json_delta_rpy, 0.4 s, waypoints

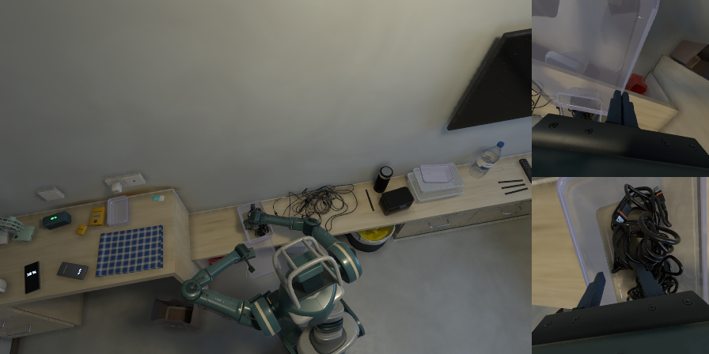R 572 10 52, 23 9 -97, -18 -97 -13, 56. L 375 146 192, 14 -4 -99, 24 97 0, 1. Base. Camera -224 236 1998, 46 -21 -86, -51 -86 -7

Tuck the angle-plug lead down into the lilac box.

{"right": {"position": {"x": 0.8, "y": -0.4, "z": -5.4}, "rotation": {"roll": 0.0, "pitch": 0.1, "yaw": 0.0}}, "left": {"position": {"x": 0.1, "y": 0.0, "z": 0.0}, "rotation": {"roll": -0.1, "pitch": 0.0, "yaw": 0.0}, "grip": 0.00}, "base": {"forward": 0.1, "left": 0.0, "turn_left": 0.0}}
